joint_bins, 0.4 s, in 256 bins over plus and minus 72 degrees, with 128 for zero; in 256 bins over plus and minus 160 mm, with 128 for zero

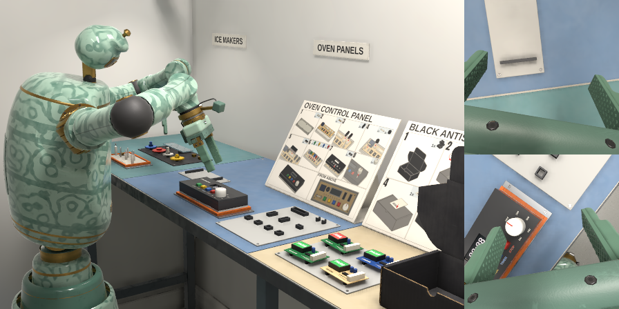R joints 137 66 -104 136 -129 111 53, 442 -285 155, 39 -13 -91, -35 -94 -1, 82. L joints 96 65 -61 128 -102 104 -52, 404 194 153, 3 -42 -91, -100 -7 0, 110. Torso joints 228. Base. Camera 228 -1875 556, 16 96 -23, 99 -16 0

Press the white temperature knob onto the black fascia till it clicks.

145 153 133 125 140 137 70 255 128 128 128 128 128 128 128 254 128 128 128 128
